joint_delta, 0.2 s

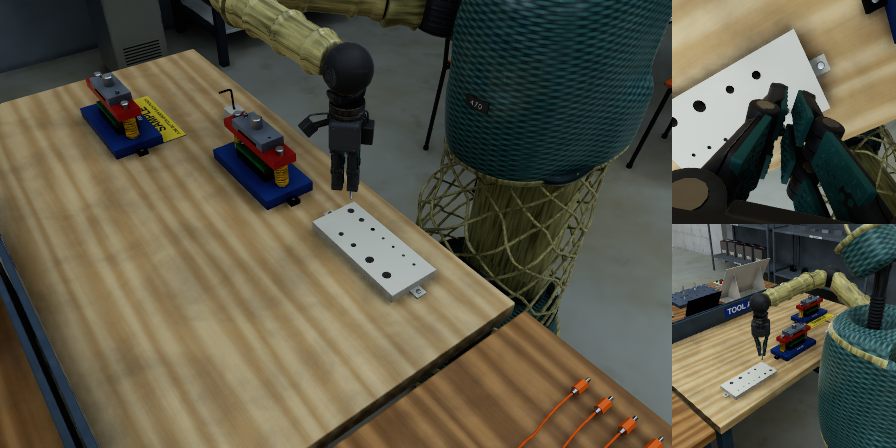R joints 100 37 88 125 -81 -88 137, 556 -28 949, 0 1 -100, -76 -65 -1, 8. Torso joints 562. Base. Camera 1162 623 1632, -50 -56 -67, -75 66 1

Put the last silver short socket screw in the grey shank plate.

R510556508506517479441492 B500500500
